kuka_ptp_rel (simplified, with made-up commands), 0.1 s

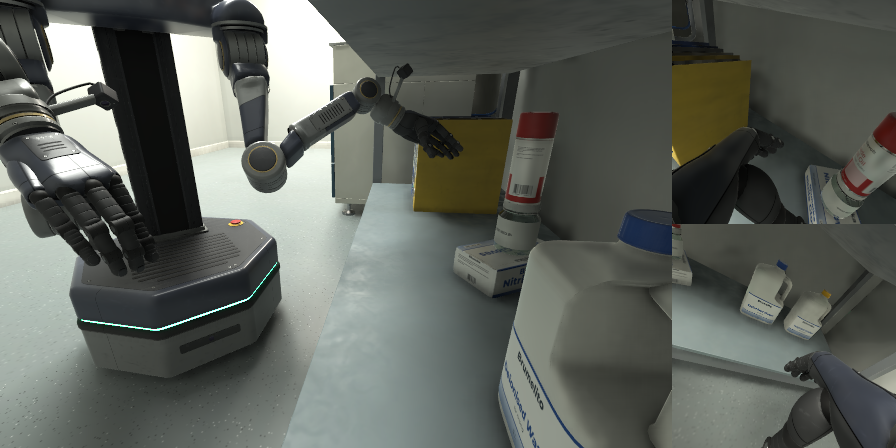R joints -5 24 3 108 17 -92 -14, 503 -114 220, 5 12 -99, 91 40 9, 96, tips 15 -12 123, 21 106 124, 4 106 125, -13 107 122, -28 104 102. L joints -6 38 72 110 -13 -65 31, 428 566 261, 74 9 -67, 12 -99 0, 96, tips 15 12 123, 21 -105 124, 4 -106 126, -13 -106 122, -28 -104 102. Torso joints 109. Camera 927 -91 374, -78 52 -36, 56 83 -1

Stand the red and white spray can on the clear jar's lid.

END
